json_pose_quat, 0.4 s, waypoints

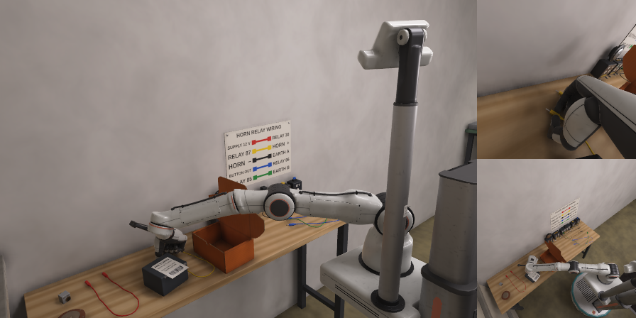R 670 589 -3, 21 20 -96, 72 -69 1, 0, tips 25 50 154, 26 79 157, 9 62 105, -14 57 94, -30 56 85. Base. Camera -528 894 761, 83 -48 -28, -51 -86 -5
{"arm": {"position": [0.670, 0.589, -0.003], "rotation": [0.054, -0.910, -0.387, -0.136], "gripper": 0.000, "thumb": [0.025, 0.050, 0.154], "index": [0.026, 0.079, 0.157], "middle": [0.009, 0.062, 0.105], "ring": [-0.014, 0.057, 0.094], "little": [-0.030, 0.056, 0.085]}, "base": [0.000, 0.000, 0.000]}

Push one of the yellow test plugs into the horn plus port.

{"arm": {"position": [0.669, 0.589, -0.005], "rotation": [0.054, -0.911, -0.387, -0.135], "gripper": 0.001, "thumb": [0.029, 0.078, 0.139], "index": [0.032, 0.055, 0.140], "middle": [0.009, 0.062, 0.097], "ring": [-0.014, 0.057, 0.088], "little": [-0.029, 0.057, 0.078]}}
